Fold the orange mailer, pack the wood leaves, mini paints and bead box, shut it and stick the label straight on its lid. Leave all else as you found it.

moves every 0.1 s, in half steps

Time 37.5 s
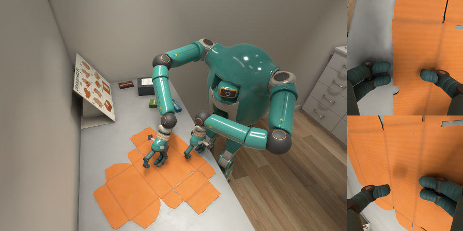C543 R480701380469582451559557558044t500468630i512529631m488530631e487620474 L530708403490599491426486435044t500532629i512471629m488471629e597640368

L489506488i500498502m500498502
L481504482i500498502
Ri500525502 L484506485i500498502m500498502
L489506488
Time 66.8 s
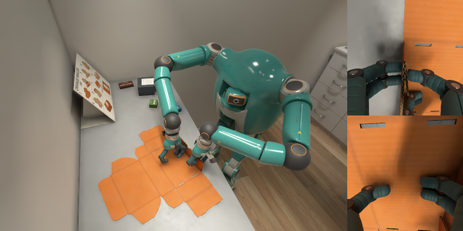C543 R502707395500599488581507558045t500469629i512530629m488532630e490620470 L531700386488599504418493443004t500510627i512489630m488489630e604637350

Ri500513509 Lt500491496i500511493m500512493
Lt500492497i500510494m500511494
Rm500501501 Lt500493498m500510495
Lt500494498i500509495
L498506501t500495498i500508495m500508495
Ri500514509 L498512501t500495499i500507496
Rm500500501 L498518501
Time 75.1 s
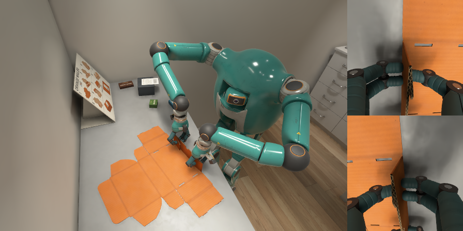C543 R511699416500599487582508556005t500479630i512501629m488502629e484609484 L530702386487599504419492442005t500512627i512490628m488491628e604639351

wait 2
Rt500504499 Lt500489494i500509497m500508497
Rt500502499i500498499m500498499 Lt500494498i500504499m500504499
Rt500499500i500501500m500501500 Lt500501500i500501500m500501500
Rt500498500i500502500m500502500 Lt500502500i500499500m500498500
Rt500497500i500503500m500503500 Lt500503500i500497500m500497500
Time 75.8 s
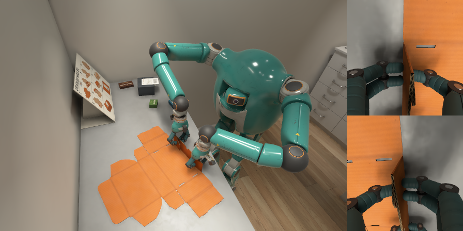C543 R511699415500599487582508556008t500477630i512503629m488503629e483609484 L530705386488599505418493443007t500515627i512490628m488490627e604640351

Rt500496500i500504500m500504500 L503504500500500500500t500503500i500495500m500495500
Rt500493500i500513500m500514500 Lt500509502i500490501m500490501
R500502500t500486501i500527500m500522500 Lt500518501i500483502m500483502
Rt500483505i500521500m500525500 Lt500518500i500485502m500485502
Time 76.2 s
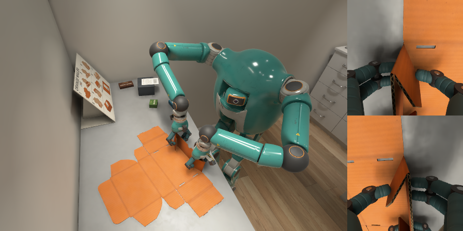C543 R511699415500599487582508556037t500466631i512521630m488520630e483609484 L531705386488599504419493442033t500528629i512477629m488477629e604640351

Rt500488506i500515501m500516501 Lt500513501m500490502
Rt500498504m500507501 Lt500502501i500495501m500495501
R502504499499498498500 L500502503501498502500t500498501
R501504494498496497500t500505499 L496502505504496502500t500496501
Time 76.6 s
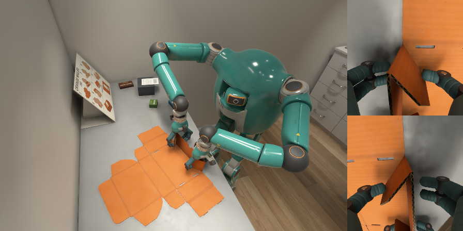C543 R511699415500599486582508557053t500461636i512530631m488531631e483609484 L531705386487599505419493442046t500534629i512470630m488470630e605640351

R503504490494498495500t500504499 L494502509507496502500t500497500
R508502487492498493500t500503499 L491500512509498506500
R510502487491498492500t500502499 L491500514510500507500
R510500487490500493500t500502499 L492500516510500507500
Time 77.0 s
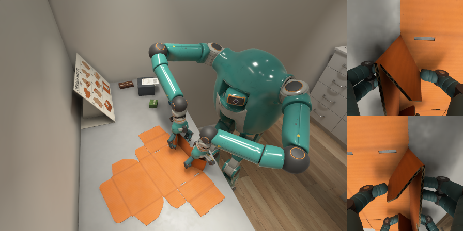C543 R513699412506598481581507558049t500464634i512530631m488531631e483611485 L529704389483598511420493440044t500532630i512470630m488470630e605641350

R512500489490500493500t500502498 L492500516508500507500
R511500492492500493500t500499500 L494500512508500507500
R508498494495500496500t500498501 L496498511506502505500
R506492495496500498500t500500499 L499494506504500502500
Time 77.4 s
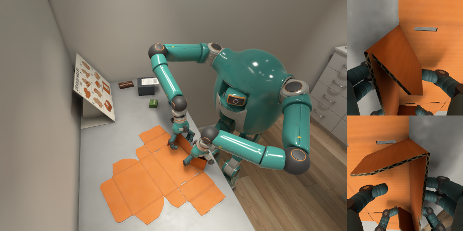C543 R515699410509596475582507557050t500464634i512530631m488531631e482612487 L527704391479596516420493440044t500531629i512470630m488470630e607643350

R501460502500500500500t500503496 L503464500500500500500
R496414508505500504500t500505496e506446518 L508422497498500497500
R476402505508512504500e509438521 L501406479495492494500
R450428500507532502500e508456517 L488420451494478489500
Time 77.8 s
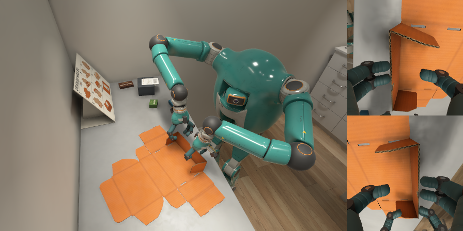C543 R513684411506597477583507555045t500468630i512530631m488531631e483603490 L528690390481597514422493438044t500531629i512470630m488470630e607635349

R432468494503548498500e501482514 L476454433502464489500
R428492487498558494500 L472482426507452490500
R430508488496564495500 L473500425511444492500
R432508486495564496500 L472502426511444494500
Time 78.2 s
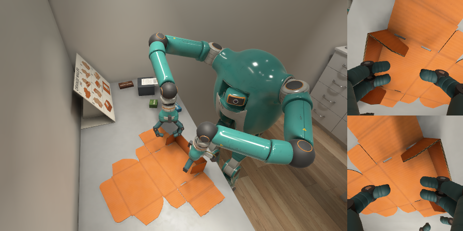C543 R496680409499597476599504510045t500468630i512530631m488531631e482601493 L522684372484598513451503413044t500531629i512470630m488470630e605631350

R433510488494564495500e498504501 L473504425510444493500
R432510489494564495500e500502497 L473504428510444493500
R432510486494562495500e501504492 L473502428510444493500
R432510486494562495500 L472502426510444493500
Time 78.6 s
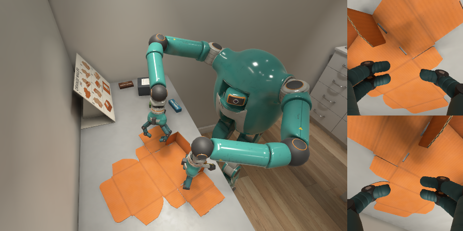C543 R481682406491596474593499463045t500468630i512530631m488531631e482602492 L516684356484598514492513401044t500531629i512470630m488470630e601631351

R432510486494564495500 L472506426511444494500
R432508486495564496500 L472502426511444494500
R451508492496546498500 L481502444508458494500
R479504496497520500500
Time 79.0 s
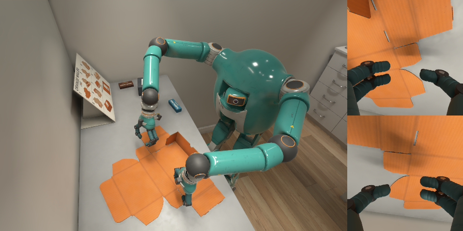C543 R469684403484596476573495432045t500469630i512530631m488531631e483605489 L512685343483597516525520405044t500531629i512470630m488470630e593632355

L499500496
R503498500500500500500 L500498500498500501500
R501500502
L500502500
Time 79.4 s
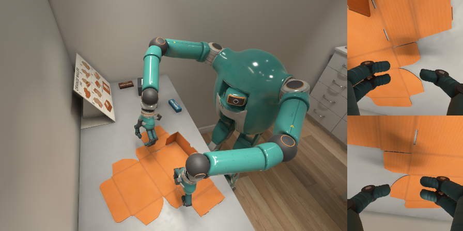C543 R469684403484596475571494430045t500469630i512530631m488531631e483605489 L512685343483597515526520406044t500531629i512470630m488470630e593632355

hold
hold
R502498499 L504500502
hold
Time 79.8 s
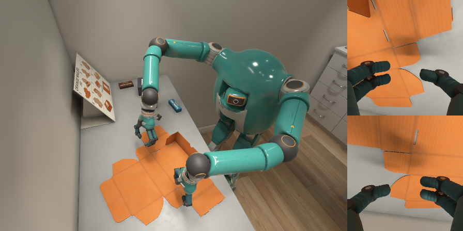C543 R469683403484596475571494430045t500469630i512530631m488531631e483605489 L512685343483597515526519406044t500531629i512470630m488470630e594632355

R502500499
hold
hold
R506546501e500514490 L504548502e506518498
R511588502e498534481 L511592504e513540498
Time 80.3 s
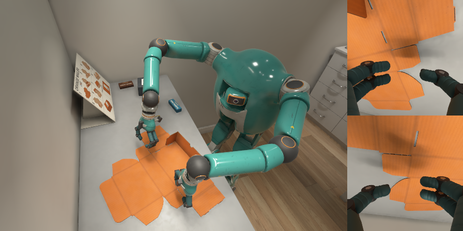C543 R469687403484595475571494430045t500469630i512530631m488531631e483606488 L512688343482597515526519405044t500531629i512470630m488470630e594633355

R513596500e497544480 L511602504e510548500
R506572498e499536486 L504574502
R503554500 L502554503
R501540502 L500538503
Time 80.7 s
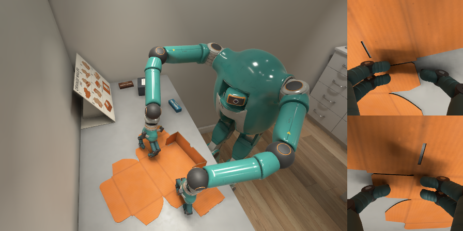C543 R471704403484596476571494430045t500469630i512530631m488531631e482615484 L514706344483597515526520406044t500531629i512470630m488470630e595641355

R500530500 L498520501
R500526500 Lt500501501
R498530501 Lt500502502
R500534503t500500501
